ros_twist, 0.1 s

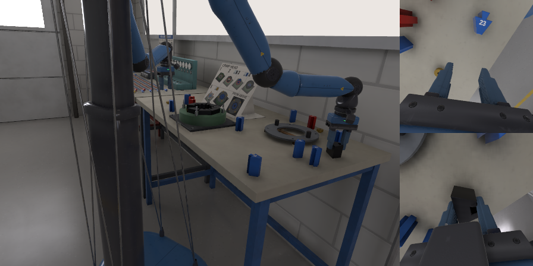R 429 -599 42, 0 0 -100, 48 -88 0, 37. L 550 356 127, -1 0 -100, -97 25 1, 48. Base. Camera -624 -652 402, 79 51 -34, 55 -83 4

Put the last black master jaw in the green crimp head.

right_twist: {linear: {x: 0.002, y: -0.001, z: 0.055}, angular: {x: 0.00, y: 0.00, z: 0.00}}
right_gripper: {position: 0.026}
left_twist: {linear: {x: 0.000, y: 0.000, z: 0.000}, angular: {x: 0.00, y: 0.00, z: 0.00}}
left_gripper: {position: 0.048}
cmd_vel: {linear: {x: 0.000, y: 0.000}, angular: {z: 0.00}}
